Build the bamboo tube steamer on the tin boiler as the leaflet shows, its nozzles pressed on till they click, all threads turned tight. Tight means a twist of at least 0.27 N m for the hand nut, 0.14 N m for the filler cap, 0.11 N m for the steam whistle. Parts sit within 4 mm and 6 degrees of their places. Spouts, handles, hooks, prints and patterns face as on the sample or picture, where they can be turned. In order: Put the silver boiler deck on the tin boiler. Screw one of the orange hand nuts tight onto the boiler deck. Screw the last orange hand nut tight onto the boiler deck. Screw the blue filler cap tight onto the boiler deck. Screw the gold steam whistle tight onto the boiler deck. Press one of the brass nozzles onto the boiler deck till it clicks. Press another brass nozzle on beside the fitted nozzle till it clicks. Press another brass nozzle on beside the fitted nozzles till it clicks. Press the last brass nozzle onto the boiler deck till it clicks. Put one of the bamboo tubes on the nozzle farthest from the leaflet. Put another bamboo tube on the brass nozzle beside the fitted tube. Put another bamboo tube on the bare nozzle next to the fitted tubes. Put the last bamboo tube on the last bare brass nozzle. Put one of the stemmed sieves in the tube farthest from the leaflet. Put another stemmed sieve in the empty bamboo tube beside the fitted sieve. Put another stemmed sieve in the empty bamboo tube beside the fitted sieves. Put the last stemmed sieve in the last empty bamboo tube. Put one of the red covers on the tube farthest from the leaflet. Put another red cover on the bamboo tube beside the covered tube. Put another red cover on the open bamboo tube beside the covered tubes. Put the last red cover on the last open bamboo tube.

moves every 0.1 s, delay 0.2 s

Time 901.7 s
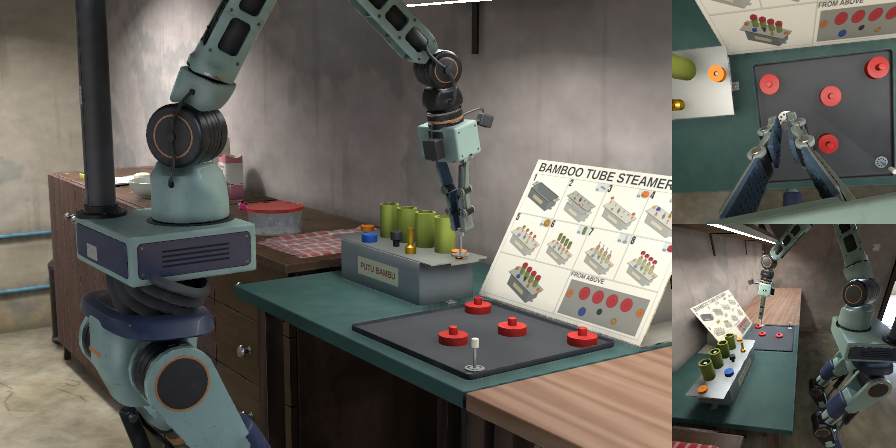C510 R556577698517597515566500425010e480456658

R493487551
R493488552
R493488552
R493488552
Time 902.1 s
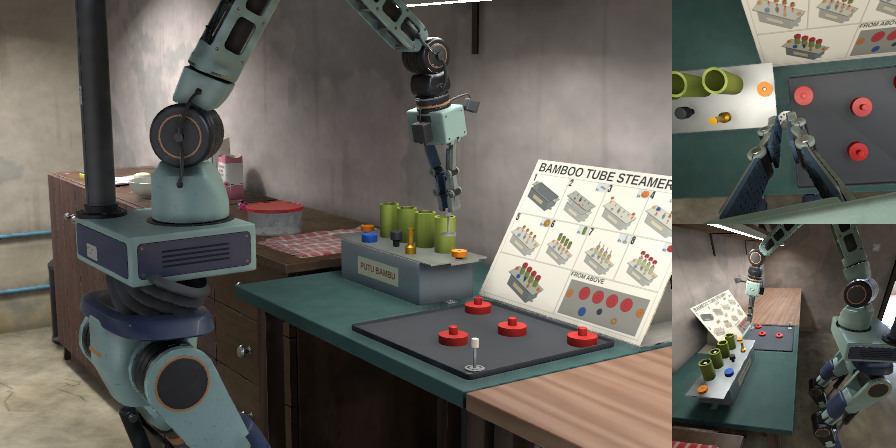C510 R552572721517597515566500425010e480455668

R493488551
R493488552
R493490549
R494494545
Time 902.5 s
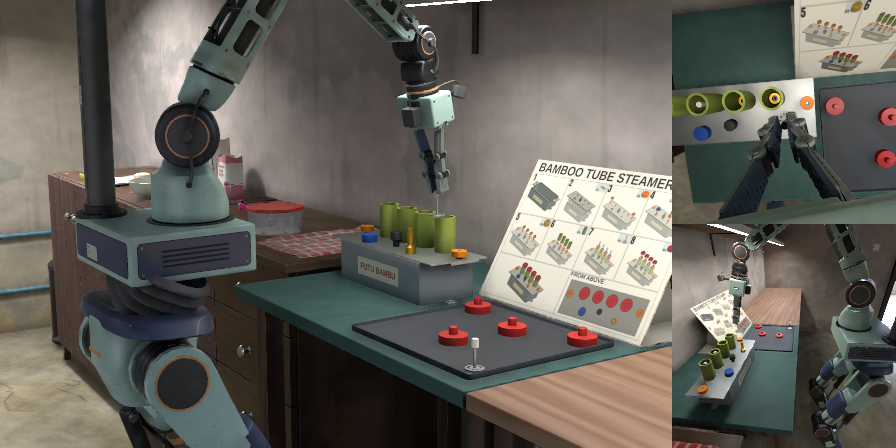C510 R549566744517597515566500425010e482457678

R495501536
R497509522
R499513510
R500508503
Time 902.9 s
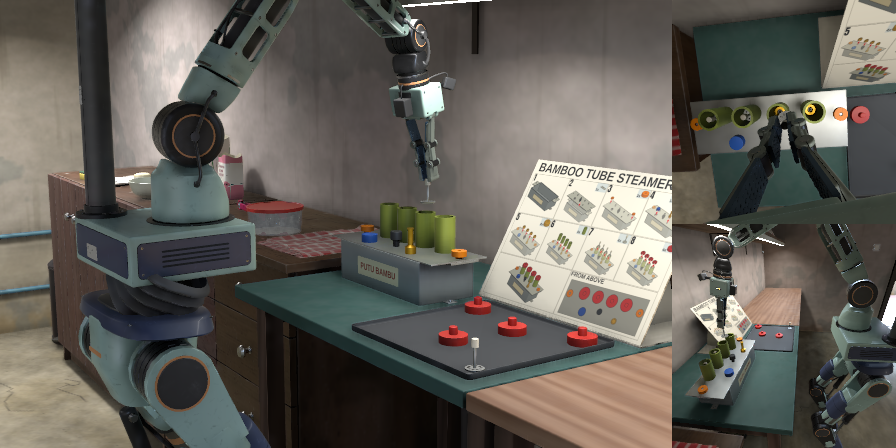C510 R546564763517598515566500425010e485461688

hold
R500500500
R500500500e503501497
hold
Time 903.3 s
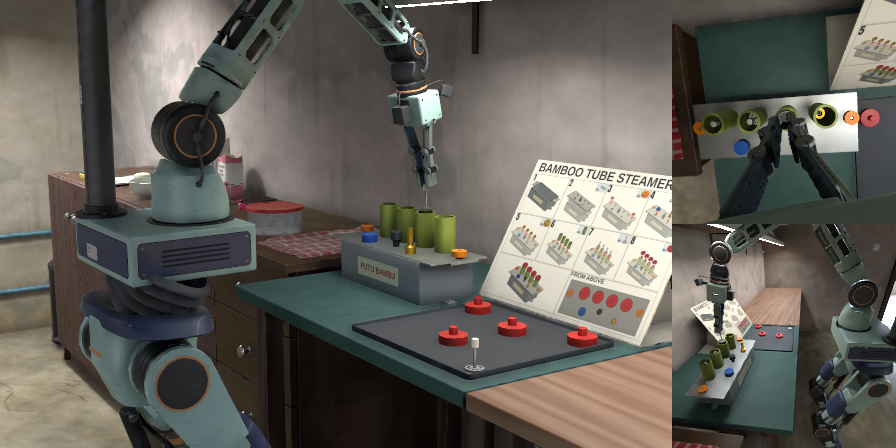C510 R545568766517597515566500425010e486463690

hold
hold
R500502500
R500503500
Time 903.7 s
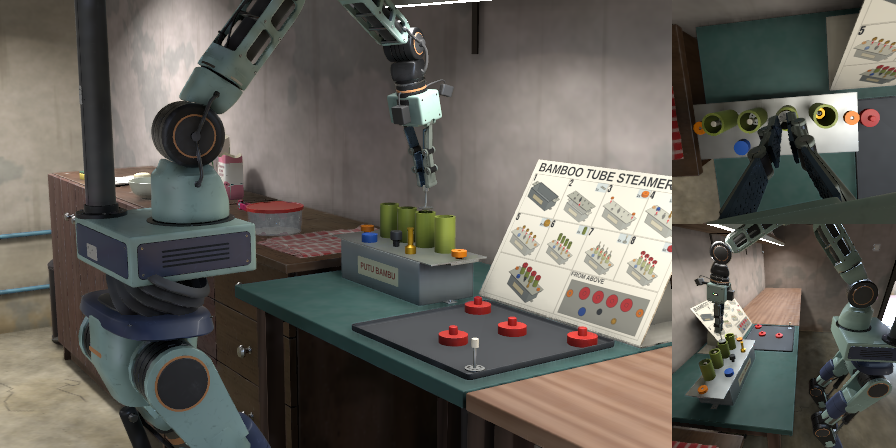C510 R545568766517597515566500425010e487463689

R500504500
R500505500
R500506500
R500506500
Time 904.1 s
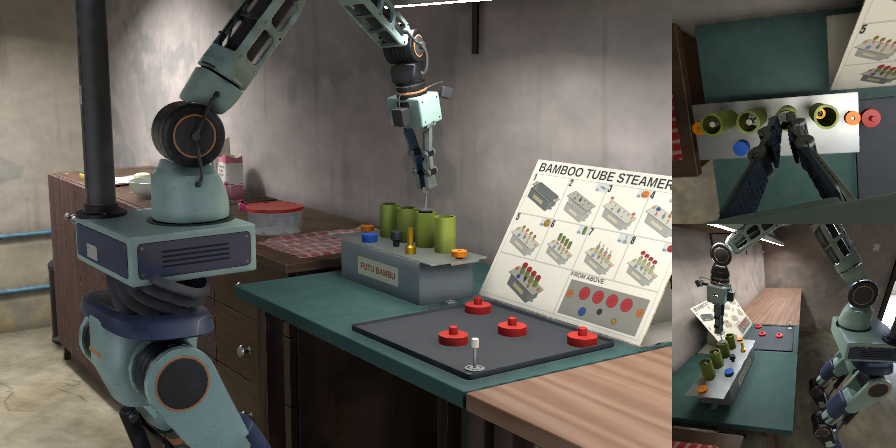C510 R545569766517597515566500425010e487464689

R499505500
R499505500
R500505500
R500506500
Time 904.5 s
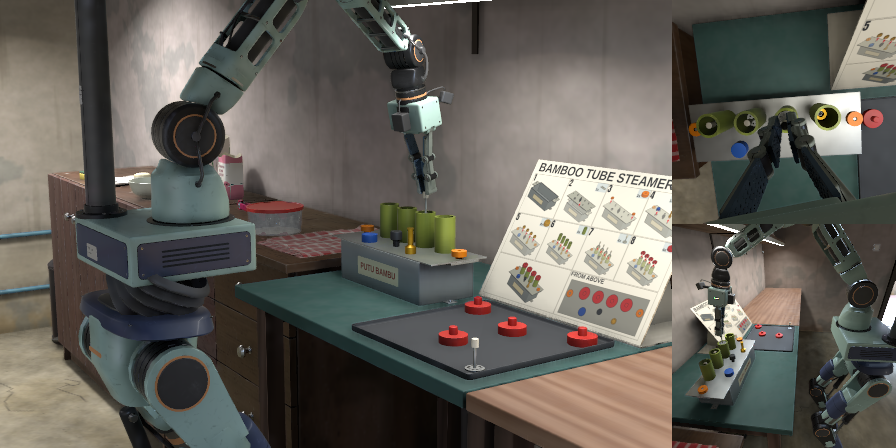C510 R545571766517597515566500425010e488464690

R500505500
R500505500
R500505500
R500506500
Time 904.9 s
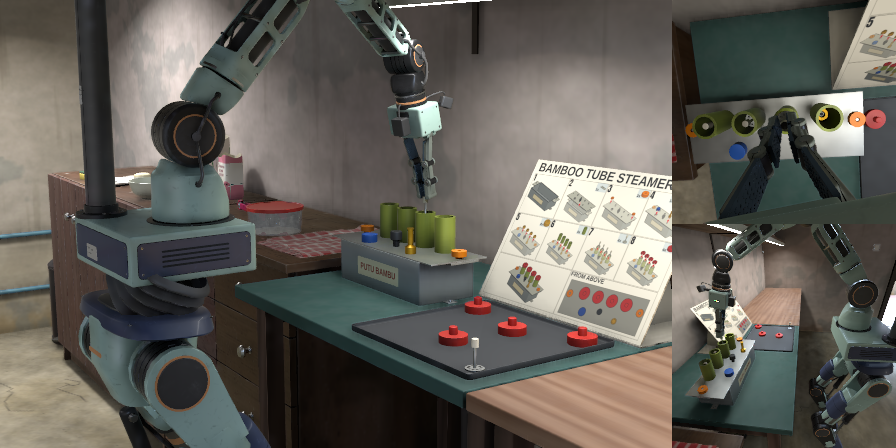C510 R545574766517597515566500425010e488465691

R500505500
R501505500
R501505500
R500506500
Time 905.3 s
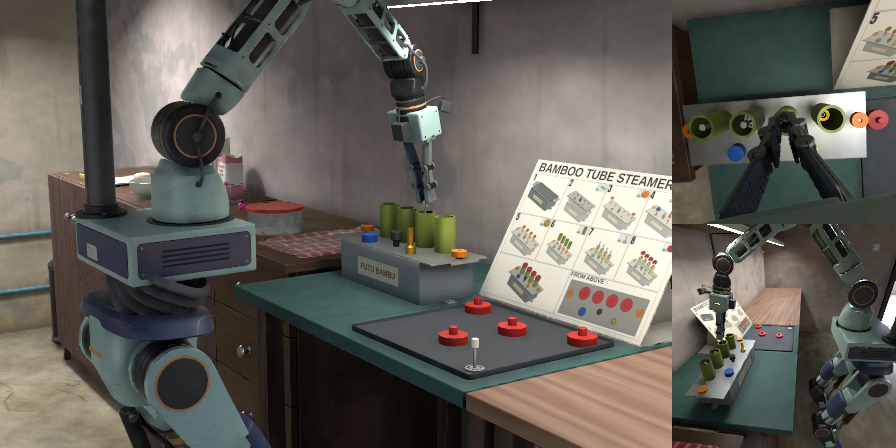C510 R545576766517597515566500425010e489466691

R499506500
R500505500
R500505500
R500505500
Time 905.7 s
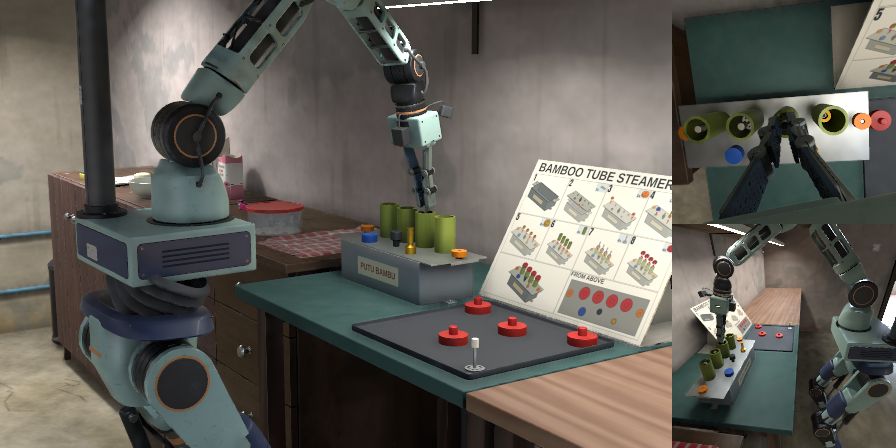C510 R545579766517597515566500425010e490466692

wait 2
R500500500
hold
R500500500500500500506
hold
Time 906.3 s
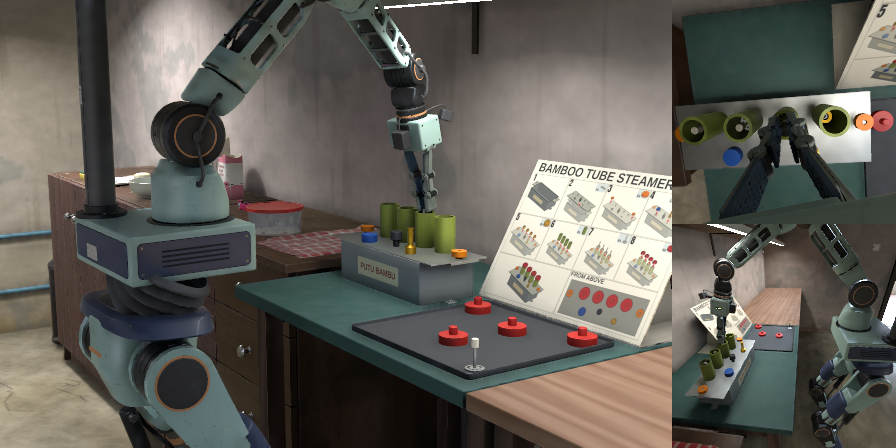C510 R545580766517597515566500425010e490467692

hold
hold
hold
hold
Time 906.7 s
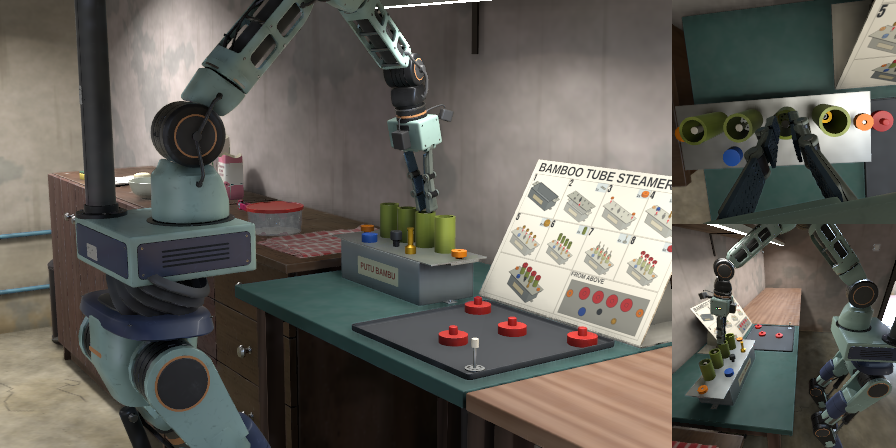C510 R545580766517597515566500425017e490467692

hold
hold
R500489497
R500479491
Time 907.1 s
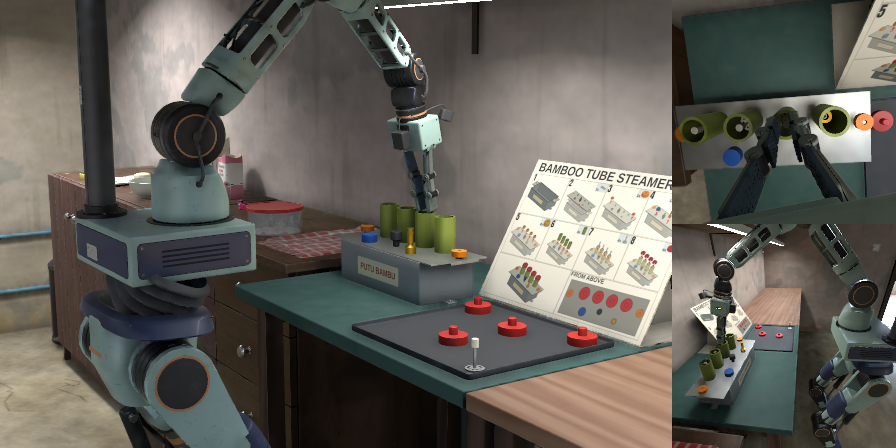C510 R545580766517597515566500425017e490467692

R501478478
R502485464500500501506
R503496454
R503505448
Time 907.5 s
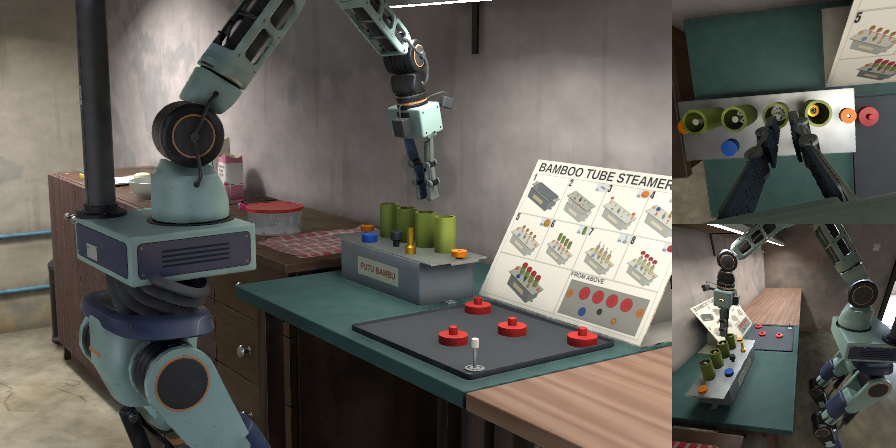C510 R546573759517597515566500425017e487463688

R503510446
R503511445
R503510447
R502511445499500500500e495496474
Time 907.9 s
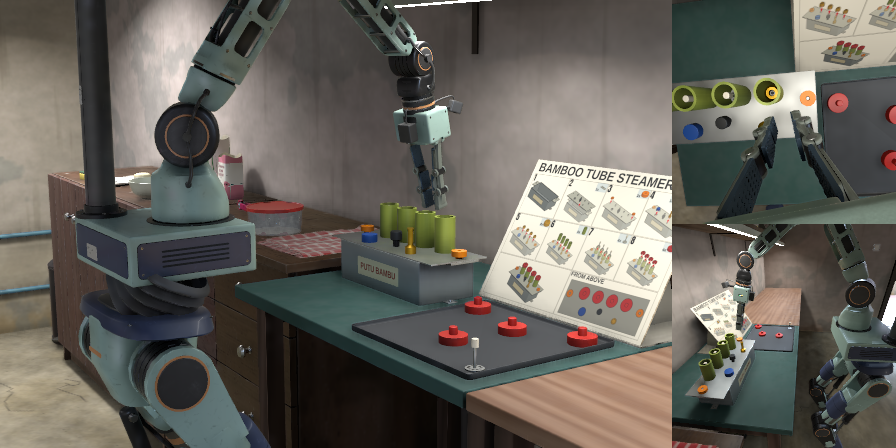C510 R547575737516597516566501425023e483458676

R502511446
R503511446
R503511447
R503511445
